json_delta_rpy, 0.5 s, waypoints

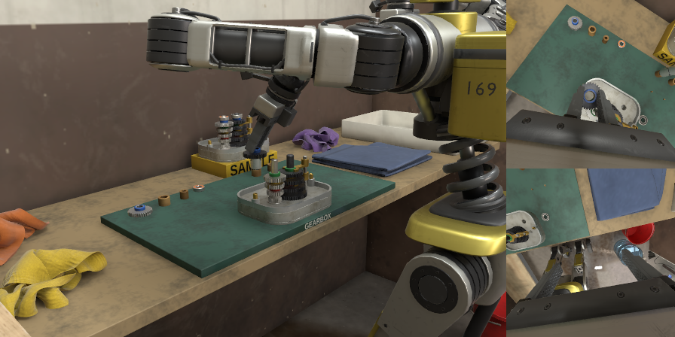R 280 -270 1139, 0 0 -100, 0 -100 0, 110. L 374 151 983, 47 16 -87, 32 -95 0, 24. Base. Camera -356 856 1228, 69 -66 -28, -70 -72 -3

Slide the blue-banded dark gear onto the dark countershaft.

{"right": {"position": {"x": 0.4, "y": 0.5, "z": -0.2}}, "left": {"position": {"x": -22.1, "y": -85.1, "z": 7.3}, "rotation": {"roll": -0.1, "pitch": -0.4, "yaw": -1.3}, "grip": 0.00}, "base": {"forward": -0.6, "left": 0.0, "turn_left": 0.0}}
